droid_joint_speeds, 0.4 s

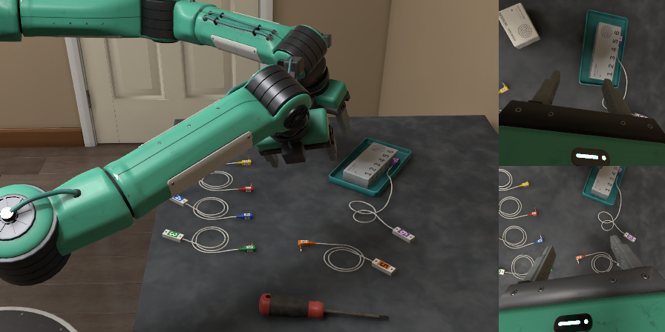R joints 79 10 -64 59 -93 73 -53, 772 56 187, 14 58 -80, 98 4 21, 88. L joints 83 24 -79 63 52 -96 -81, 805 266 134, 26 39 -88, 89 -45 6, 67. Torso joints 578. Camera 832 -813 739, -14 82 -55, 99 16 -1

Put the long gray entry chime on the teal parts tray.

done
